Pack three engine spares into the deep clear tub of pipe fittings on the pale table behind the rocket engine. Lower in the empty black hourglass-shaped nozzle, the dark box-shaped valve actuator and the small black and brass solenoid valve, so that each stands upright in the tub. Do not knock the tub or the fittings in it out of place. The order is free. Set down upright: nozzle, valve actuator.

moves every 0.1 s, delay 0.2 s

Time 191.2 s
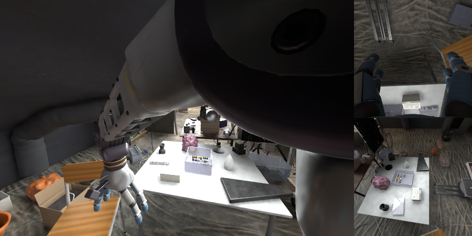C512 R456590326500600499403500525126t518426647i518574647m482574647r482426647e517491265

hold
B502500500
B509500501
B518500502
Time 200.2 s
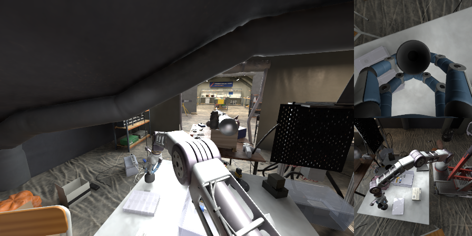C512 R461620417473595518555500583045t518471646i518531647m482506640r482494640e512545321

R533468467t500510499i500484497m500510504r500490504
R535476463t500508498i500487497m500510503r500490503
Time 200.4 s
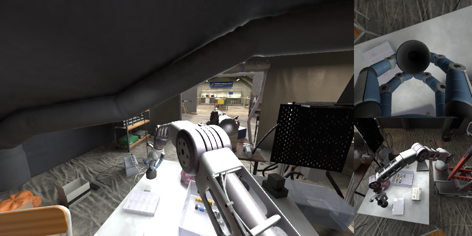C512 R467608411473595518556500583046t518470647i518532647m482509641r482491641e517528314

R538483461
R539487460t500509498
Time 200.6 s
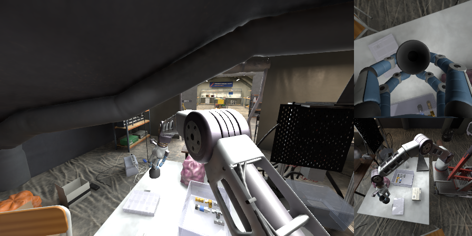C512 R474603403473594518555500583046t518469647i518532647m482516644r482484644e522517307

R540490460t500512497i500482495m500497499r500503499
R540491460t500517496i500475493m500489497r500511497
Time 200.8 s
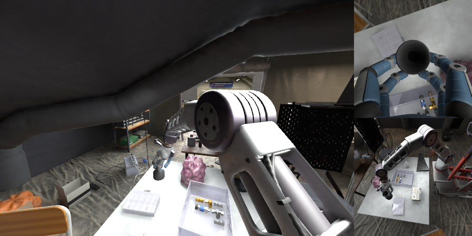C512 R480601397473594518555500583046t518469647i518532647m482518644r482482644e525512303

R540493459t500519494i500472491m500487495r500513495
R540495459t500518495i500473492m500491497r500509497
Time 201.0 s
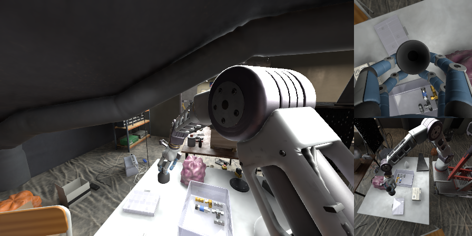C512 R491599386473594518556500583046t518470647i518531647m482515643r482485643e532501292

R540497459t500514496i500478494m500501500r500499500
R540498460t501511498i500482496m500508503r500492503
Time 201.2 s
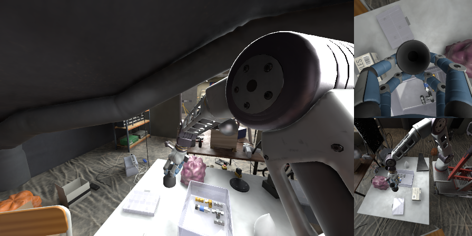C512 R499598377473594518556500583045t518471647i518531647m482507640r482493640e536495285

R540501460t501508499i500486497m500511504r500489504
R539503461t500507499i499488498m500510504r500490504
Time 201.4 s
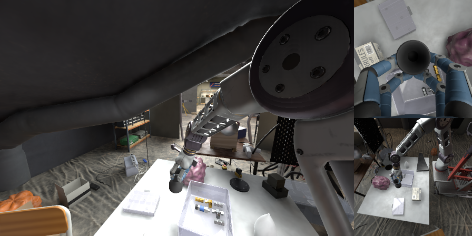C512 R507598369473594518555500583045t518470647i518532647m482510642r482490642e541491278

R534505465m500507502r500493502
R527506472t500509498i500487497m500502500r500498500
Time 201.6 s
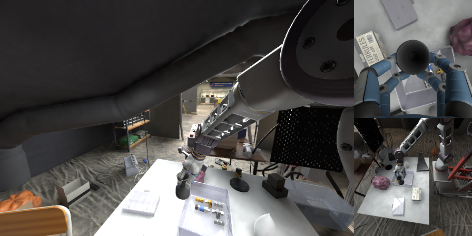C512 R516599360473594518555500583046t519469647i518532647m482517644r482483644e544488271

R515504484t500510497i500485496m500498499r500502499
R506501495t500512497i499481495m500494498r500506498
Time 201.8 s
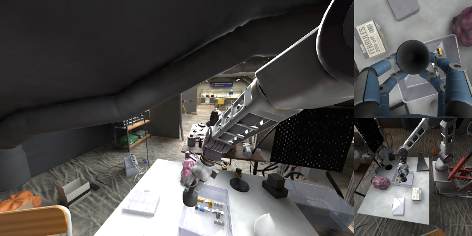C512 R521600354473594518555500583046t518469647i518532647m482520645r482480645e546486266

Rt500514496i499478494m500492497r500508497
hold
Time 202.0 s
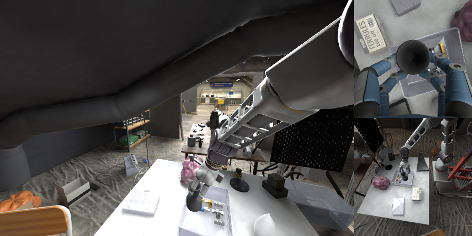C512 R523600353473594518556500583046t518470647i518532647m482518644r482482644e547486266

R499502501t500513497i499480495m500498500r500502500
R500516502t500512497i499481495m500502501r500498501
